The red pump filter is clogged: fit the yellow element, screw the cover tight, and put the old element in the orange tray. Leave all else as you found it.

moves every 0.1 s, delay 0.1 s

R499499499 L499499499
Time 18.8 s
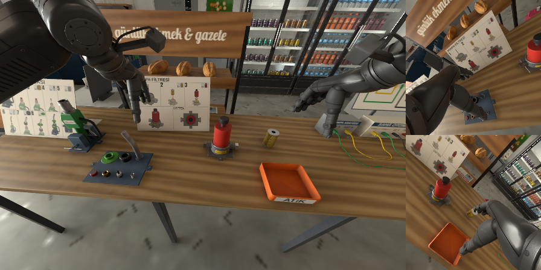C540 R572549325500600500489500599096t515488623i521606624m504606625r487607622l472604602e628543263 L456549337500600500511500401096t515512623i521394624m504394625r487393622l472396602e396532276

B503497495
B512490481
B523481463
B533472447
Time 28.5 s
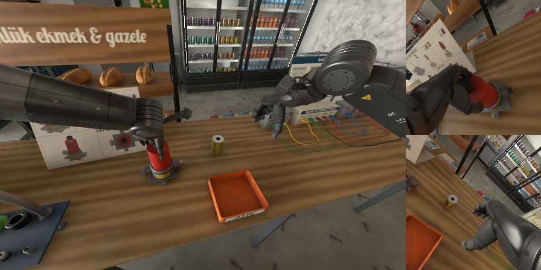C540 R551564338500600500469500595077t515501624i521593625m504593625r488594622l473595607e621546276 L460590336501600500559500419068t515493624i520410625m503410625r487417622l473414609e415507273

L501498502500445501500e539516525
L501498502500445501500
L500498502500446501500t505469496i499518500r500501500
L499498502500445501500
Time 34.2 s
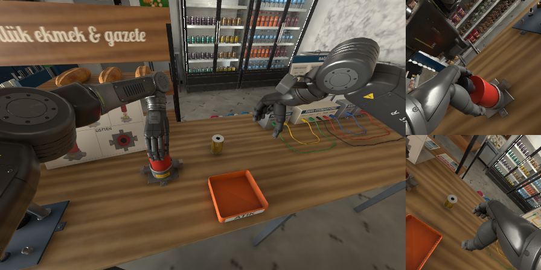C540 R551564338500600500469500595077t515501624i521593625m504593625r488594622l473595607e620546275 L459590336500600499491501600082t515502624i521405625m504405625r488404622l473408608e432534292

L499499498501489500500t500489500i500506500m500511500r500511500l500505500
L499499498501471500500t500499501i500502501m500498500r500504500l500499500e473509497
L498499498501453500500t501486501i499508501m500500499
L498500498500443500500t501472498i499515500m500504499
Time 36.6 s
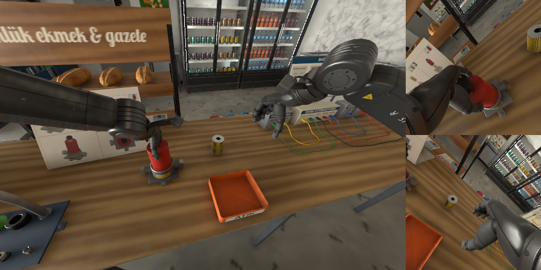C540 R551564338500600500469500595077t515501624i521593625m504593625r488594622l473595607e621546276 L460590336500600500536500407068t514493625i521410625m503410625r488415622l472413609e414503270

L503498501500443500500e525528534
L502498502500442501500e533525531
L501498502500441501500
L501498502500442501500
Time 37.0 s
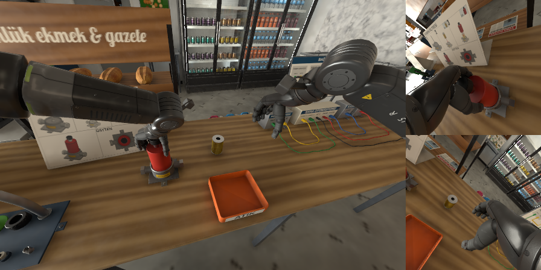C540 R551564338500600500469500595077t515501624i521593625m504593625r488594622l473595607e621546276 L460590336500600500589500454068t514493625i521410625m503410625r488415622l472413609e422511280

L500498502500442500500e537519519
L499498501500443500500
L499498501500448500500
L499498501500459501500t506471496
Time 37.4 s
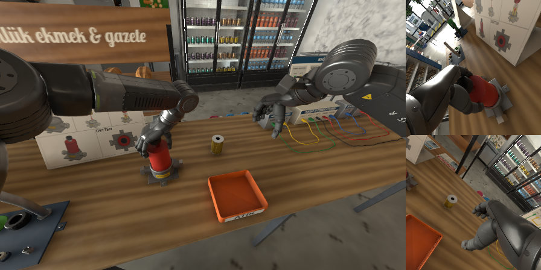C540 R551564338500600500469500595077t515501624i521593625m504593625r488594622l473595607e620546276 L460590336500600500594500534068t515492625i521409625m503410625r488415622l472413609e435519287

L498498501500472501500
L498498500501483500500t505473497i499521499m501509499
L498498500501492500500
L498498500500497500500
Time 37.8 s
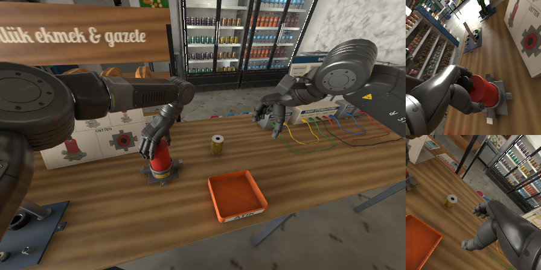C540 R551564338500600500469500595077t515501624i521593625m504593625r488594622l473595607e620546276 L460590336500600500576500565068t516492625i521409625m503410625r488415622l472413609e438525290

hold
Lt503470496i500522499
hold
Lt501485499i500511500m500505500
L499498500500502500500t500501500i499500500m500501500
L499498499500504500500i500499500m500499500r500499500l500499500
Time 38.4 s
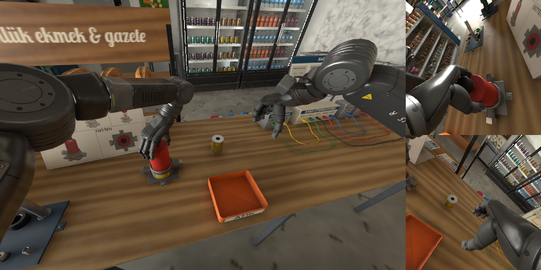C540 R551564338500600500469500595077t515501624i521593625m504593625r488594622l473595607e620546276 L460590337500600500575500566069t516493625i521408625m503410625r488415622l472413609e438526290

L499498499500506501500t500502500i500499500m500498500r500498500e504495498
L499498499500511501500t500502500i500499500m500498500r500497500l500497500
L500498499500520500500t500502500i500498500m500497500r500496500l500497499
L499499499500532500500t500508500i500494500m501494500r500491500l500492497
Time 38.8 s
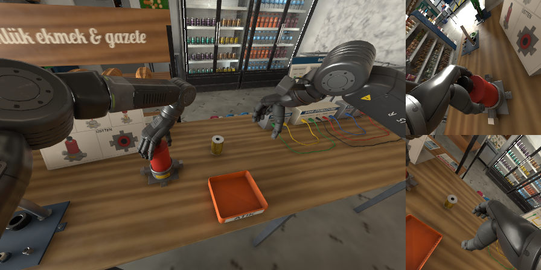C540 R551565338500600500469500595077t515501624i521593625m504593625r488594622l473595607e620546276 L460590337500600500583500556074t516495625i520406625m503407625r488412622l472411609e439524290

L499499499500545500500t499507500i501494500m501495500r500492500e486482490
L500499498500554500500i501498500m501498500l500496498
L500499497500556500500i501503501m501501500l500498499e467486486
L500498497500557499500i500504500l501500500
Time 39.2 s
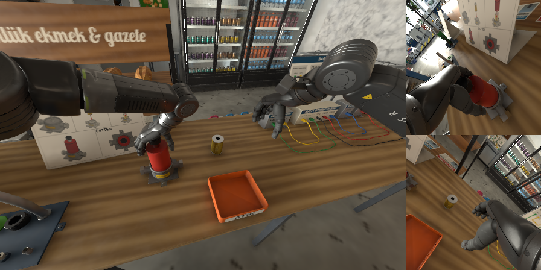C540 R551564338500600500469500595077t515501624i521593625m504593625r488594622l473595607e620546275 L460590336499600500600501492086t515503625i521401625m504402625r488404622l472404606e432517286

L500499498500557499500l501501501
L500499498500556500500m500501500l500501501
L500499497500556500500l500499500
L499499497500556500500e451509477
